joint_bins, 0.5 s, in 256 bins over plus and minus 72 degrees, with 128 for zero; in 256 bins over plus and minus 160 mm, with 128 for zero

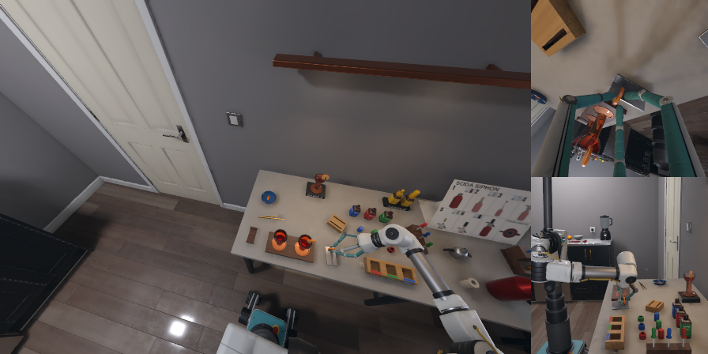R joints 82 67 -86 92 -61 77 4, 499 -220 52, -14 55 -82, -97 -24 0, 22, tips 0 -17 200, 14 9 199, -15 9 199. Torso joints 283. Base. Camera 129 15 982, 58 22 -78, 34 -94 -1

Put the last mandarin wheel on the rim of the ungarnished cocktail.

128 128 128 128 128 128 128 21 128 133 128 126 127 129 131 126 128 128 128 128 128
